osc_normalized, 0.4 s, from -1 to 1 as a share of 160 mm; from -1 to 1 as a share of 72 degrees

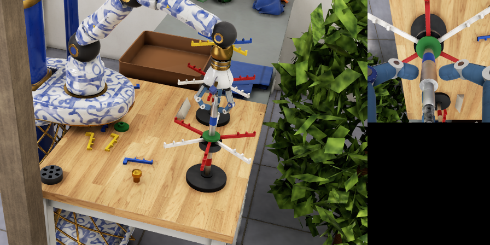R 577 -167 285, 0 0 -100, -88 48 0, 30, tips 0 -23 133, 20 12 132, -21 11 132. Base. Camera 794 -1543 1132, -19 82 -55, 96 27 7

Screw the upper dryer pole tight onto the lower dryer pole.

[-0.004, -0.004, -0.003, 0.000, 0.000, -0.046, 0.73, 0.000, 0.036, 0.001, -0.034, -0.023, 0.001, 0.035, -0.018, 0.000, 0.000, 0.000, 0.000]
